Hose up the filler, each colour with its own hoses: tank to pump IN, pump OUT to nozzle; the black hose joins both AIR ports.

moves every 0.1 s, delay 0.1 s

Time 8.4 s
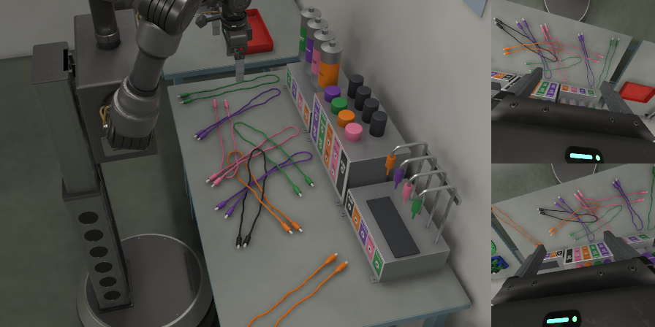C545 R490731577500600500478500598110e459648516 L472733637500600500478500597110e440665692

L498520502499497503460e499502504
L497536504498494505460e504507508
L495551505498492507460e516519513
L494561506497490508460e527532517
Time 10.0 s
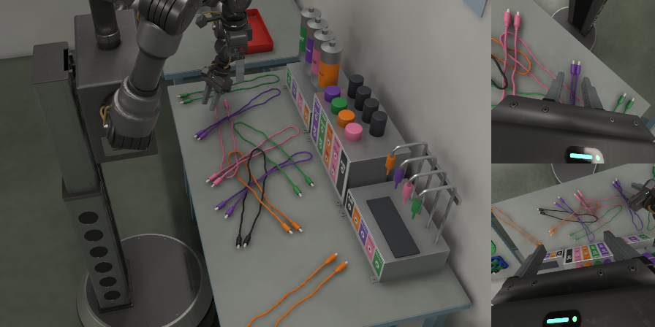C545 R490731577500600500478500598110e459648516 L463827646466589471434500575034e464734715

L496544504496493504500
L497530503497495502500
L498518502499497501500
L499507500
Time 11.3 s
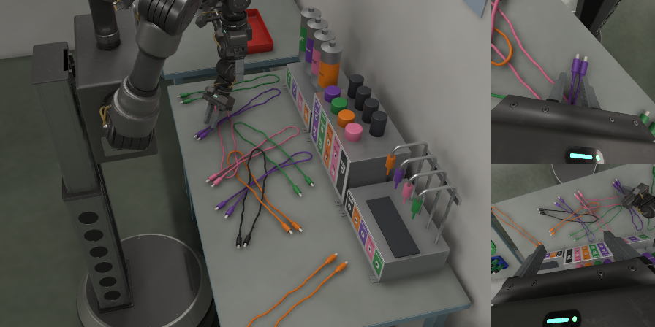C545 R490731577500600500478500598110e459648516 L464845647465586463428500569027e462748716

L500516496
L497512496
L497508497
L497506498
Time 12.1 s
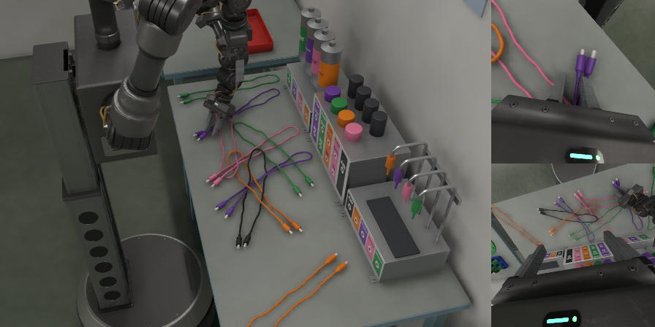C545 R490731577500600500478500598110e459648516 L464852646466587463427500568027e462753714

L486504492
L485504489
L486504488
L488503490499500500473
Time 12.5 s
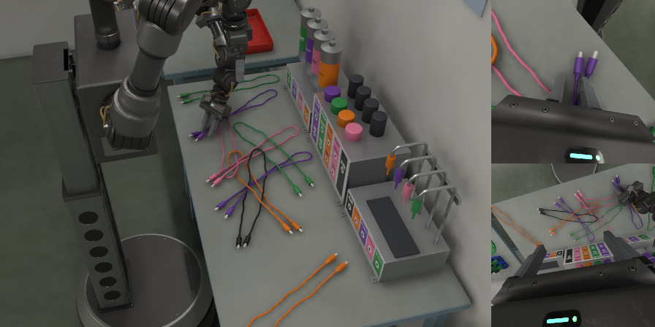C545 R490731577500600500478500598110e459648516 L460852644466587464427500568027e462754714

L492503493
L495504496
hold
hold
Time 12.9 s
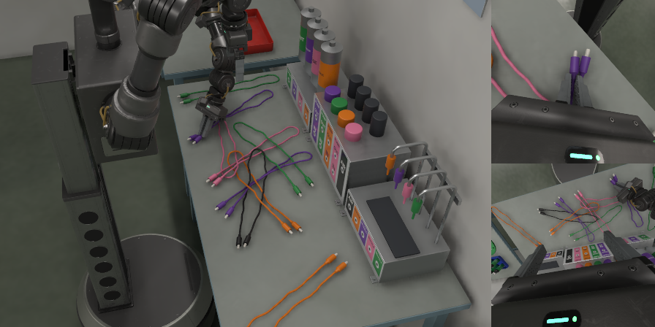C545 R490731578500600500478500597110e459648516 L457852643466587464427499568004e462755714

hold
hold
L500504497
hold
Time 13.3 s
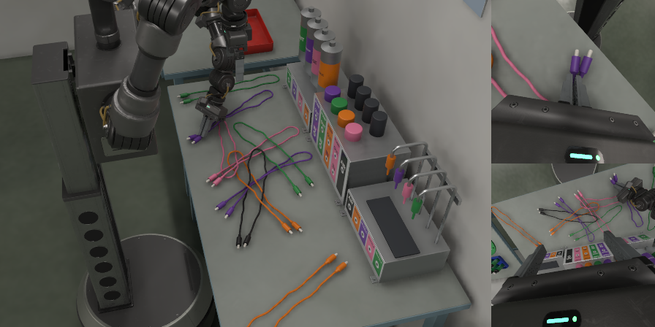C545 R490731577500600500478500598110e459648516 L457852642465586464427499568004e462755714

hold
L501500500500500500500
hold
L500501500
hold
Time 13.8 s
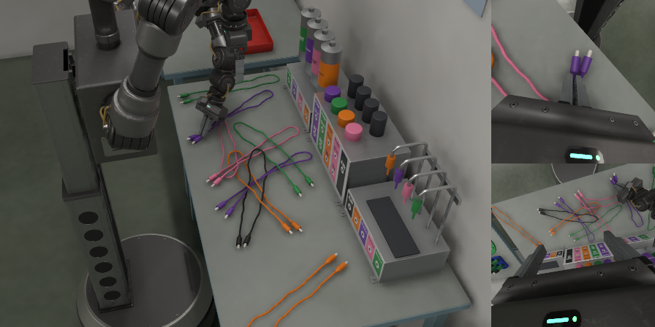C545 R490731577500600500478500598110e459648516 L457852642465586464427499568004e462755714

hold
L500500500
hold
hold
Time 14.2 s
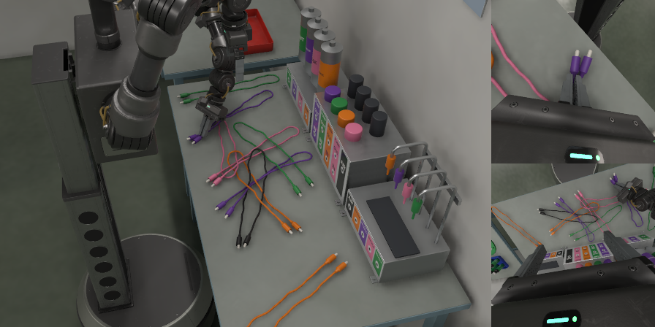C545 R490731577500600500478500598110e459648516 L457852642465586463427499568004e462755714

hold
L500500500
hold
hold
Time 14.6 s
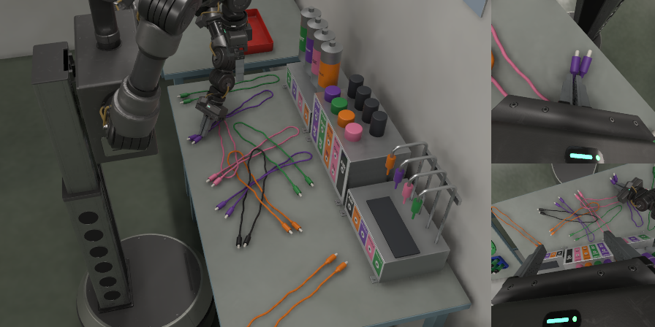C545 R490731577500600500478500598110e459648516 L457852642465586463427499568004e462755714

hold
L500500500500500500522
hold
hold
hold
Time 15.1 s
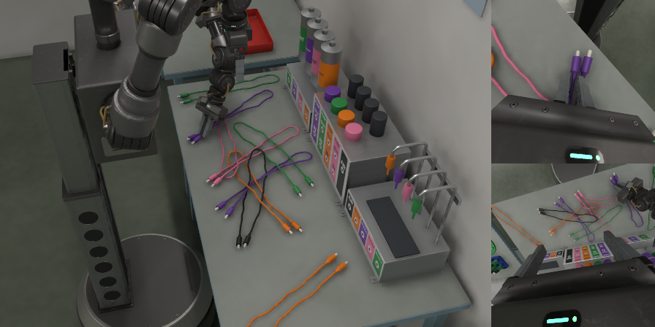C545 R490731577500600500478500598110e459648516 L457851642465586463427499568026e462755714

hold
L501498501
L502495502499500499508
L505488505
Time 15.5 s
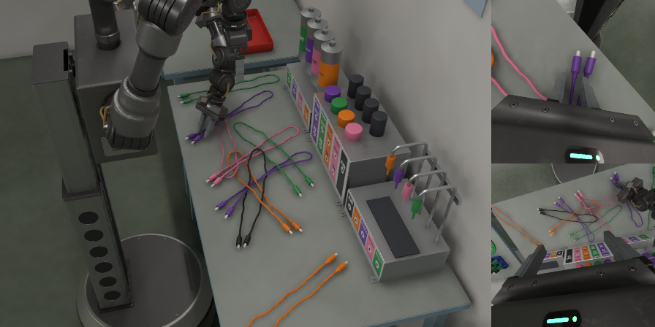C545 R490731577500600500478500598110e459648516 L457851643465586463427499568026e462755714

L507481508
L509478510
L508479509
L506484506
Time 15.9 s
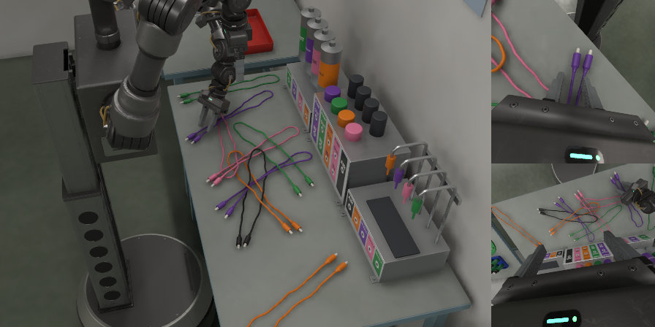C545 R490731577500600500478500598110e459648516 L461844646466586463427501568034e460748718

L504490504
L502495502
hold
hold
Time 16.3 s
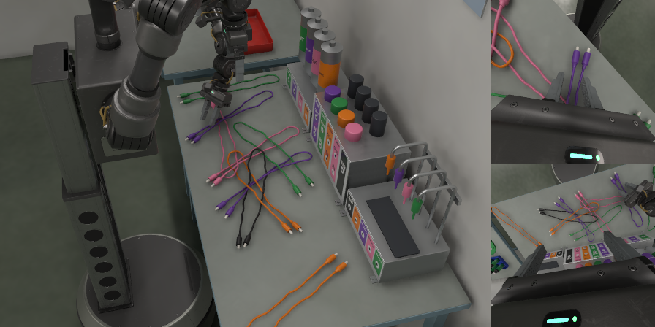C545 R490731577500600500478500598110e459648516 L462840647466586463427501568034e459746718

hold
L499503498501500500493
L498507496
L497513493
L496518491500499500500
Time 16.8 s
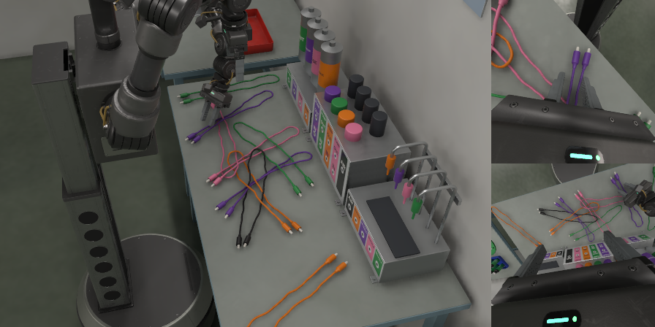C545 R490731577500600500478500598110e459648516 L461842646466587463427500568027e460748717

L494520490
L494519490
L494517492
L495514494
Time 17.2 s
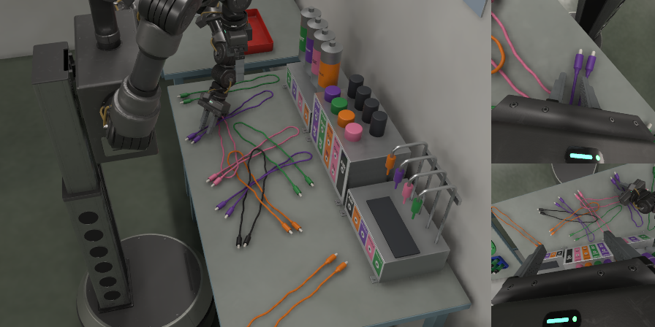C545 R490731577500600500478500598110e459648516 L460848643466587463426500568027e462753715

L496509496
L497506498
L496503501
L494501503
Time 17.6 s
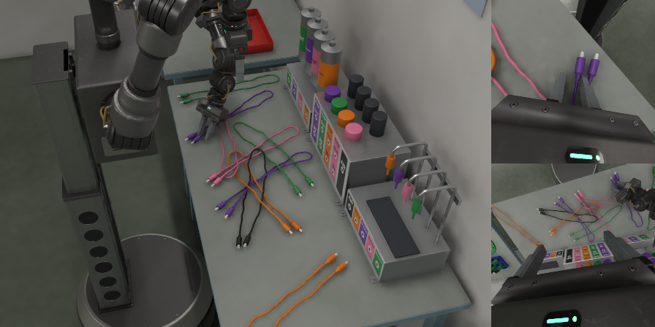C545 R490731577500600500478500598110e459648516 L458853641466587463426500568027e462757713

L493500501
L492500496
L491500492
L491500490
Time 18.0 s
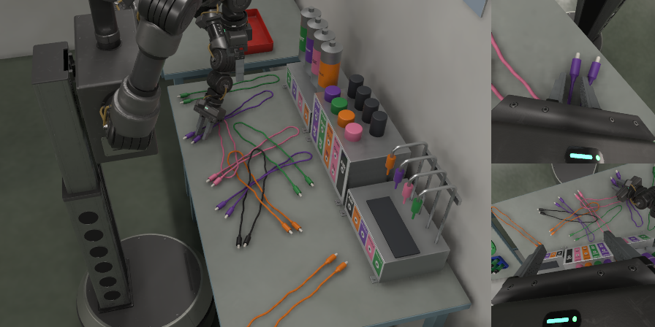C545 R490731577500600500478500598110e459648516 L456853641466587463426500568027e461757714

L492500490
L493500492
hold
hold
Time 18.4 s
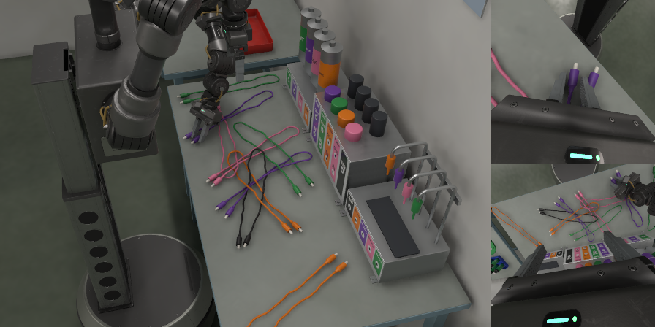C545 R490731577500600500478500598110e459648516 L452853638466587463426500568027e462759713

hold
L500500500501500500473
Le503497498
hold
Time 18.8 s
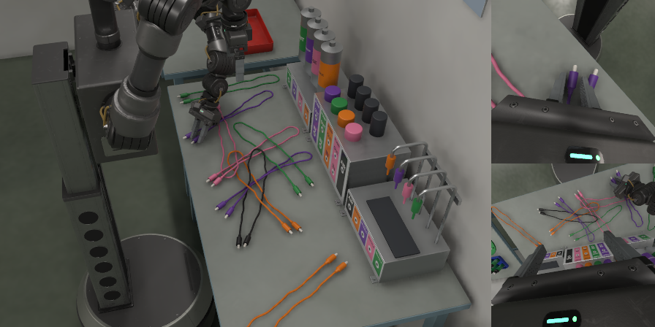C545 R490731577500600500478500598110e459648516 L452853637466587463426500568027e462759713

hold
hold
hold
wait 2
L500492500
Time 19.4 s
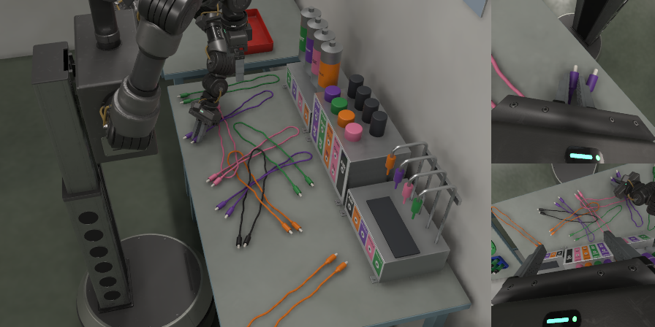C545 R490731577500600500478500598110e459648516 L452853638466587464426499568015e462758712

L501482500499499499500
L507468505499493499500
L514460511499485500500
L522462517499477501500
